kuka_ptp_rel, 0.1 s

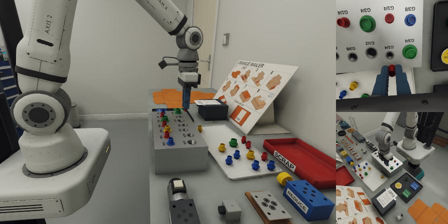R joints -18 12 117 0 52 16, 467 134 926, 0 0 -100, -4 100 0, 11. Torso joints 395. Base. Camera 350 -456 1114, 8 94 -34, 100 -8 1

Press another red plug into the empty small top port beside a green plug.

PTP_REL {A1 -0.01, A2 -0.21, A3 0.24, A4 0.00, A5 0.00, A6 0.01}
GRIP(0.0)
